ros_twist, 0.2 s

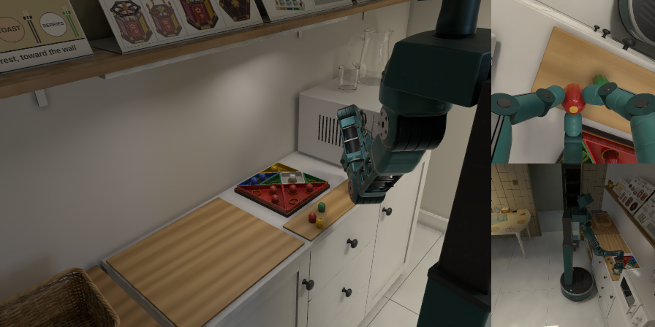R 438 -337 872, 0 0 -100, -5 100 0, 21, tips 0 -18 152, 17 10 152, -16 9 152. Base. Camera -306 685 1568, 71 -52 -47, -60 -80 -4

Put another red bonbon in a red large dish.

twist: {linear: {x: 0.186, y: 0.166, z: 0.057}, angular: {x: -0.01, y: -0.01, z: 0.21}}
gripper: {position: 0.005}
thumb: {thumb_x: 0.000, thumb_y: 0.000, thumb_z: 0.000}
index: {index_x: 0.000, index_y: 0.000, index_z: 0.000}
middle: {middle_x: 0.000, middle_y: 0.000, middle_z: 0.000}
cmd_vel: {linear: {x: 0.000, y: 0.000}, angular: {z: 0.00}}
